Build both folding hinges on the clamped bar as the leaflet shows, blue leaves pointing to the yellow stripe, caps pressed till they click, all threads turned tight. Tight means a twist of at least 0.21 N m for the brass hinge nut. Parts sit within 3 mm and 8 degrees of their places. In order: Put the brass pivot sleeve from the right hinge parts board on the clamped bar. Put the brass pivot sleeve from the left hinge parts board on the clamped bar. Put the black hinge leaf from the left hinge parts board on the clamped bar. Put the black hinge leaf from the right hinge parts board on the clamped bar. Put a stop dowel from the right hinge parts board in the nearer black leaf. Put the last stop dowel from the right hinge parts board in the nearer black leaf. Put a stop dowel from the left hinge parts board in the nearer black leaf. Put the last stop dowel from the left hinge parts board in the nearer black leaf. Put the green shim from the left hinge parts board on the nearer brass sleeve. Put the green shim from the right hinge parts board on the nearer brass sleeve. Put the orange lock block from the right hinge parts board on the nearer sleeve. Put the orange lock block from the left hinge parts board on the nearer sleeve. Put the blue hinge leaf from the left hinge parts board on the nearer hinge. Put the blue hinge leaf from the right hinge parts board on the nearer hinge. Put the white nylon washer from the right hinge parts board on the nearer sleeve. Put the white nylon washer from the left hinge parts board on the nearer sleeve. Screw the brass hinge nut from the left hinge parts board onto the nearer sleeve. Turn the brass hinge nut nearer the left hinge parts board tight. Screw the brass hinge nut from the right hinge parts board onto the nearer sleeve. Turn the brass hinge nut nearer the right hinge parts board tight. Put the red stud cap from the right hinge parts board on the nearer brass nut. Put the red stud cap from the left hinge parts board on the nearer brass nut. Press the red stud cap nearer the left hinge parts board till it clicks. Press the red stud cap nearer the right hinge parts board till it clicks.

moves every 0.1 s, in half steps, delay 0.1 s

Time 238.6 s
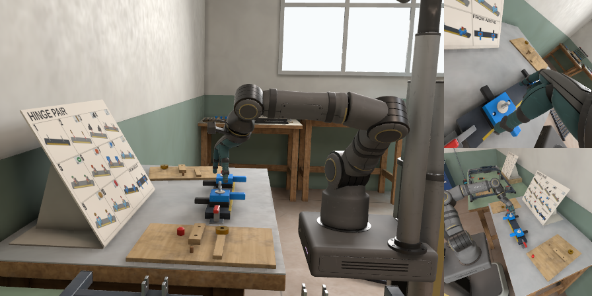C510 R500560500490600497472500596059t513491603i513589604m505537562e592522480

R500492492500496500500t500505501i500494501
R499484476500488498500t500512501i500489501
R500482447502478498500t500517501i500485501
R501486416501466496500t500505501i500497501
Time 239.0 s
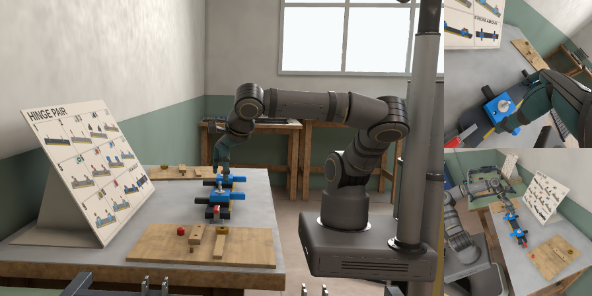C510 R500559499491600497470500595053t513494604i513583605m505537562e593522480

R502498385503456493500t500508501i500493501m500500498
R504508364503448493500t500504500i500495500m499500500
R503522352505444493500i500496500
R503532352505444493500t500506500i500496500m500500498
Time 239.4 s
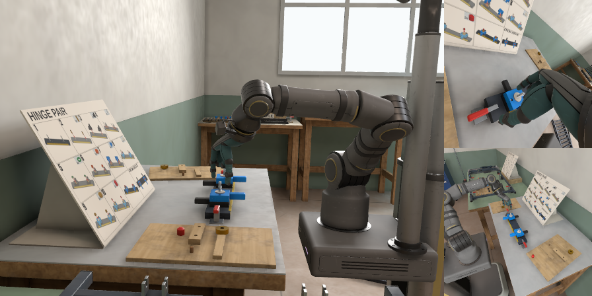C510 R500558482494600497449500586037t513505605i513573606m505537561e594522481

R503546368503448493500t500499500i500500499m500500501
R503556395503454495500t499500500i500499500
R500558430502462498500t500505500i500495500m500500499
R501554459502472498500t499500500i500501500m500500501
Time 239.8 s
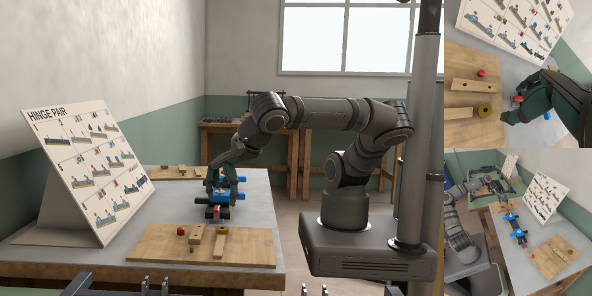C510 R501565459499600499426500567034t513507605i513571605m505536562e593525478

R500542482500482498500t500499500i500501500
R499528494500488498500
R498514500500494500500
hold
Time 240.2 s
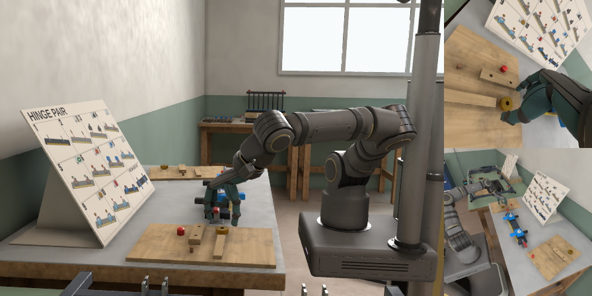C510 R501573454500600500417500556033t513508605i513571606m505536563e594526477

hold
hold
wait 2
R498500502e492482512
Re483464524
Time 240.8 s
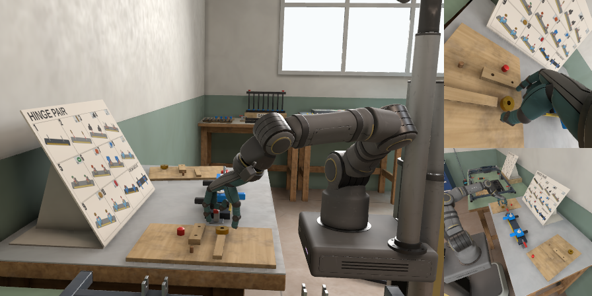C510 R501573454500600500417500555034t513507605i513571606m505536563e594526477

Re475450536
Re472448539
R500504500t500504500i500496500e475460532
R500516502
